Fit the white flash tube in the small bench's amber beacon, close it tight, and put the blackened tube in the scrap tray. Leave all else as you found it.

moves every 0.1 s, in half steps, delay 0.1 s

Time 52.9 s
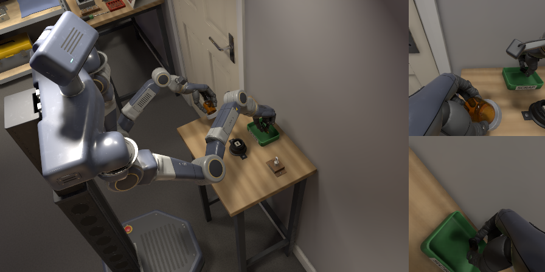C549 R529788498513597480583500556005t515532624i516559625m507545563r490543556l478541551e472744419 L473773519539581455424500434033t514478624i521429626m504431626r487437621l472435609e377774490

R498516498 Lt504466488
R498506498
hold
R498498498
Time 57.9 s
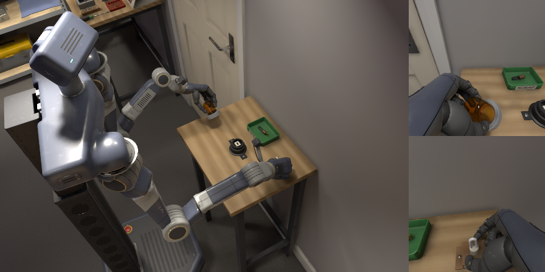C549 R535789455495578563600501507014t515526624i516567625m506544574r490541566l479539560e443769387 L473773519539581455424500434033t515478624i520429626m504431626r487437621l472435609e377774490

Rt500504500i500495500
Rt500504500i500495500
Rt500504500i500495500
Rt500504500i500495500
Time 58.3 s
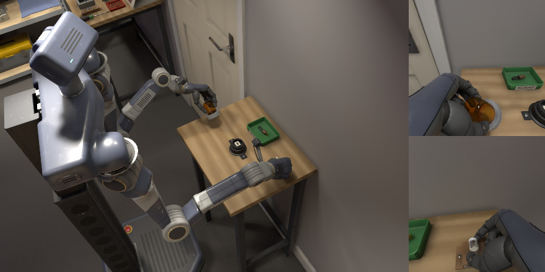C549 R535789455495578563600501507008t515530624i516562626m506544574r490541566l479539560e443769387 L473773519539581455424500434033t515478624i520429626m504431626r487437621l472435609e377774490

Rt500504500i500495500
Rt500502499i500496499
R498498500t500508498i501492497m500500498r500500498l500501498
R498496500t501513496i502487495m500500497r500500497l501500497
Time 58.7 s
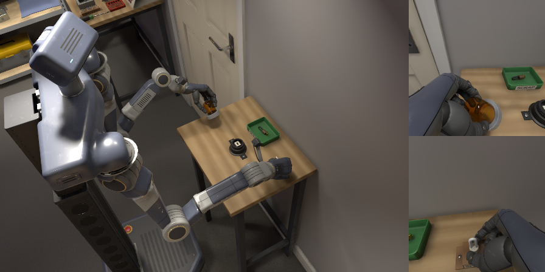C549 R535789455495578563600501507005t515531624i516559626m506544574r490541565l479539559e443769387 L473773519539581455424500434033t515478624i520429626m504431626r487437621l472435609e377774490

R498490500t501514495m500500497l501500497
R498480500t501515495i502487495m500500497r500500497l501501497
R496472501m500500497r500500497l501500497
R489462506m500500497l500500498
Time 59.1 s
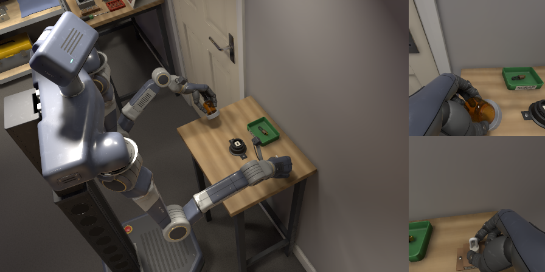C549 R535785455495578563600501507004t515533624i516559625m506544570r490540561l479540555e444769387 L473773519539581455424500434033t515478624i520429626m504431626r487437621l472435609e377774490

R478456515m500500497r500500497l500500498
R461460529
R445472540t502514496m500500497r500501497l500501498
R434484547
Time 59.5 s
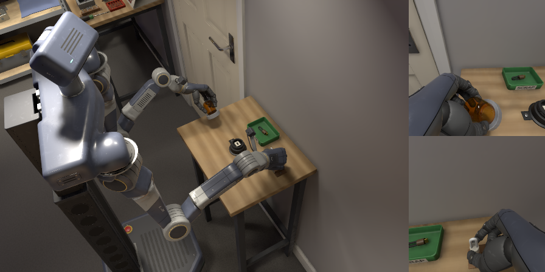C549 R529778460496578563600500506004t515533624i516559625m506544567r490540559l479540553e443769388 L474773519539581455424500434033t515478624i520429626m504431626r487437621l472435609e377774490

R427492552m500500497l500501498e467510507
R425498553r499501499e467510505
R425502553e467510507
R425504553500500500500e470508510
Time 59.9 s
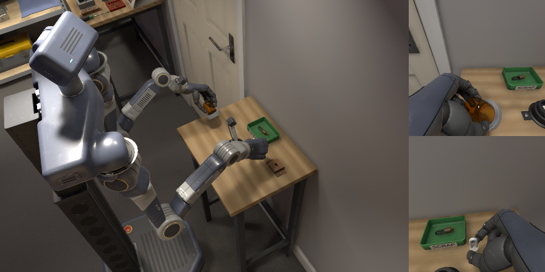C549 R514777471496578563600500506004t515533624i516559625m507544564r490542557l478541551e436771390 L473773519539581455424500434033t515478624i520429626m504431626r487437621l472435609e377774490

R430504550m500501499r500501499l500501500
R450508535
R471516520
R485516508
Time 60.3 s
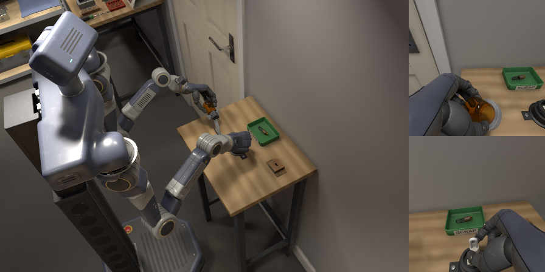C549 R501778480496578563600500506004t515533624i516559625m507545563r490542556l478542551e430773392 L473773519539581455424500434033t515478624i520429626m504431626r487437621l472435609e377774490

R493512503
R498506500
hold
hold
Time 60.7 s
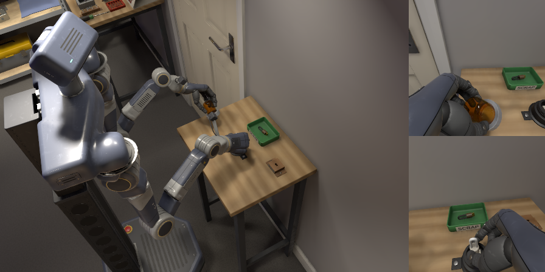C549 R500781481496578563600500506004t515533624i516559625m507545563r490543556l478542551e428773392 L473773519539581455424500434033t515478624i520429626m504431626r487437621l472435609e377774490

R498500498
R500502498500498500500
R500504498500496500500
R500506498
R498506500
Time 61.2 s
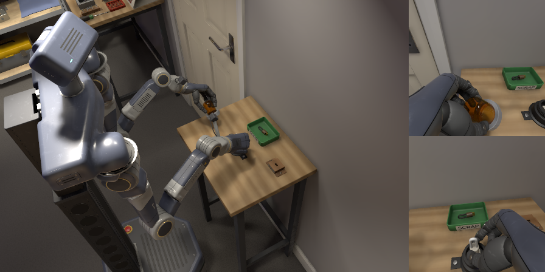C549 R500782481494578563600501508004t515533624i516559625m507545563r490543556l478542551e428773392 L473773519539581455424500434033t515478624i520429626m504431626r487437621l472435609e377774490

R498506500
R498508500
R498510498
R498510498
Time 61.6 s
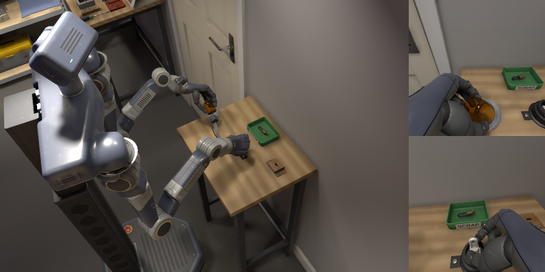C549 R500784481494578563600501508004t515533624i516559625m507545563r490543556l478542551e427773392 L473773519539581455424500434033t515478624i520429626m504431626r487437621l472435609e377774490

R500508498
R500508500
hold
hold
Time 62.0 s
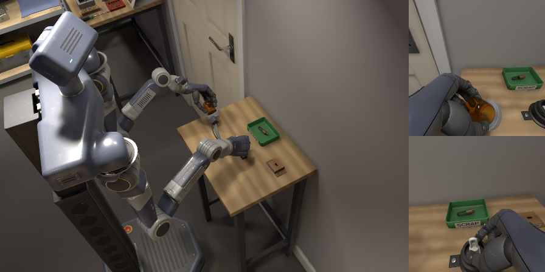C549 R500785481495578563600500508004t516533624i516559625m507545563r490543556l478542551e426773391 L473773519539581455424500434033t515478624i520429626m504431626r487437621l472435609e377774490

hold
R498502500t500507498i501493498
R500500498t499500500i500500501
R500500498500500502500t500499500i500502500
Rt500498500i500503500
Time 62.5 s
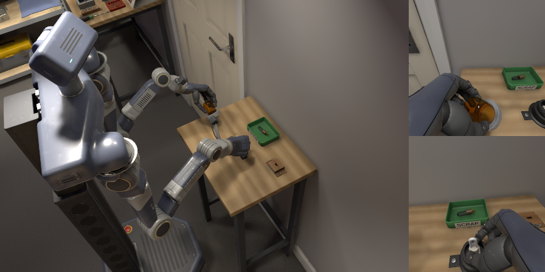C549 R500785481494578563600500508006t516531624i516560626m507545563r490543556l478542551e427773392 L473773519539581455424500434033t515478624i520429626m504431626r487437621l472435609e377774490

R498500500t500497499i499504499
R498496500t500492500i500509500m500500502r500499502l500499501
R498488500t499492500i499511500m500497504r500497503l500500503
R498478500i499511501m500499505r500498506l500499504
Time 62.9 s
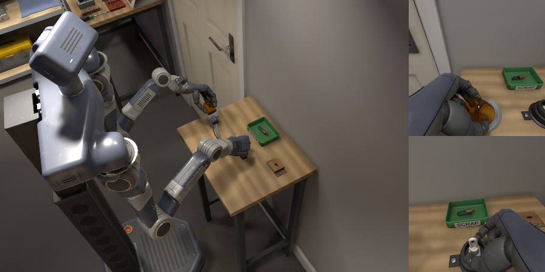C549 R500785481494578563600501508013t516526624i516565625m507545564r490542557l478541552e427773392 L473773519539581455424500434033t515478624i520429626m504431626r487437621l472435609e377774490

R498460498i499505500m500499507r500499504l501497504
R497446495i500501500m500500506r500500503l501498505
R495444481500502500500t500501500i500499500m500500505r500500502
R494450461498504500500t500501500r500500502 L498498498
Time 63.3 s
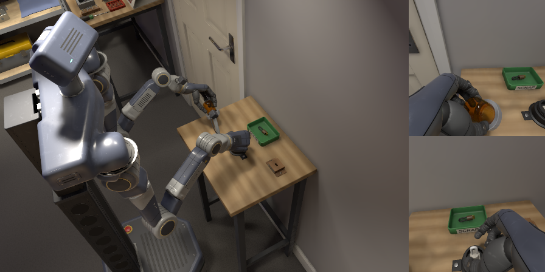C549 R500775479494578563600501507021t515522624i515573625m507543572r490540563l479539558e431773392 L473773519539581455424500434033t515478624i520429626m504431626r487437621l472435609e377774490

R490460436498508500500i500499500m500500502r500500502l500500501 L503494492504502501500
R487470415498512500500r500500502 L509490483508506503500
R486476403498512500500r500500502 L519484468513512508500
R485478401496512499500 L527478458519516511500
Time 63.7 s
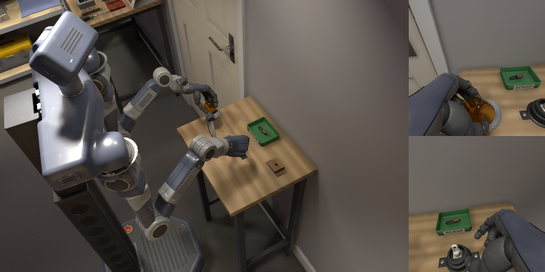C549 R498767462500579562600501500020t515523624i515572625m507543574r490540565l478539559e421774391 L476772516534584458421501438033t515478624i520429626m504431626r487437621l472435609e381774490

R485478401496512499500 L532474450525518512500
R485478401498512500500 L534474449526520512500
R485478401498512500500 L534474447525520512500
R485476401496512501500 L534474447525520512500e569486486
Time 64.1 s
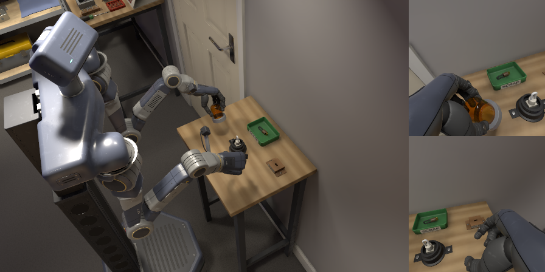C549 R496763443505580560600500491020t515523624i515572625m507543574r490540566l478539559e412774393 L482767507522593469414503449033t515478624i520429626m504431626r487437621l472435609e391773491

R485476401496514501500 L534474447526520512500
R485478401498514500500 L535476445525520512500
R484480405498512500500 L537480445523518512500
R487480415496510499500 L537486443521518509500
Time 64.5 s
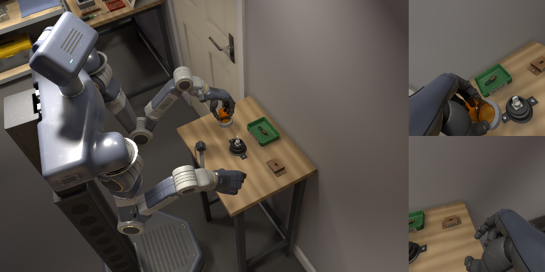C549 R493758421511581558598500481020t515523624i515572625m507543574r490540566l478539559e407773396 L490763496509598485407503463033t515478624i520429626m504431626r487437621l472435609e405769488

R489484438498508500500 L537496441519516509500
R494490461 L537504443517512509500
R497494481498502500500 L527516456511508506500
L517526470506506501500
